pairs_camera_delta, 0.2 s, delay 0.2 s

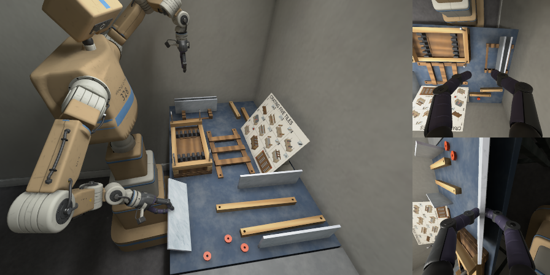R -152 299 790, 73 44 53, -67 60 43, 3, tips 0 -9 145, 0 11 146. L -125 -386 1049, -2 74 68, -23 -66 71, 36, tips 0 27 146, 0 -26 146. Base. Camera 821, 2 -74 -68

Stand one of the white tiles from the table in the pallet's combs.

R: position x=+22 y=-16 z=-7 rotation rx=-1.3 ry=-10.3 rz=+10.9 grip=-3 thumb thumb_x=+0 thumb_y=+25 thumb_z=-15 index index_x=+0 index_y=-37 index_z=-24 | L: position x=+0 y=+0 z=+0 rotation rx=-0.1 ry=+0.0 rz=+0.0 index index_x=+0 index_y=+0 index_z=+0
